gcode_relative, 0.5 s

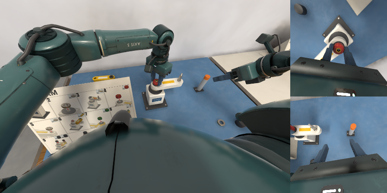R 342 -410 237, 57 11 -81, 20 -98 1, 69. L 436 -142 170, 0 0 -100, 85 53 0, 34. Base. Head -12 54. Camera 101 -15 527, 57 -12 -81, -20 -98 0

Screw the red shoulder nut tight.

T2 G91 G1 X0.0 Y0.2 Z-0.1 A-0.2 B-0.2 C29.2 S48.7
